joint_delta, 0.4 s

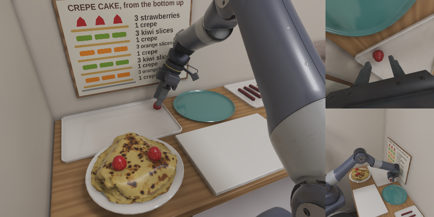R joints 26 59 56 28 66 -96, 641 -175 46, 22 36 -91, -85 52 1, 47. Torso joints 507. Base. Camera 107 256 437, 64 -55 -53, -65 -76 -1

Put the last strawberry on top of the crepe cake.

R501520506505477486500 B500500500
